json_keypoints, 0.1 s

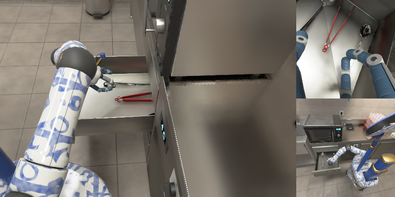R 230 567 175, 69 7 -72, 6 -100 -4, 51, tips 0 -80 147, 9 5 146, -9 5 147. Camera 249 -152 965, 13 62 -77, 99 -12 8
{"arm": {"points": [147.0, 557.9, 261.2, 227.6, 602.1, 176.2, 231.8, 531.2, 173.1], "thumb": [0.0, -80.4, 146.7], "index": [8.7, 4.8, 146.3], "middle": [-8.8, 5.3, 146.7]}}

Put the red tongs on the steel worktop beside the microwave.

{"arm": {"points": [195.5, 567.1, 237.3, 275.3, 612.8, 152.4, 279.5, 542.0, 148.1], "index": [9.0, 5.0, 146.4], "middle": [-8.8, 5.4, 146.8]}}
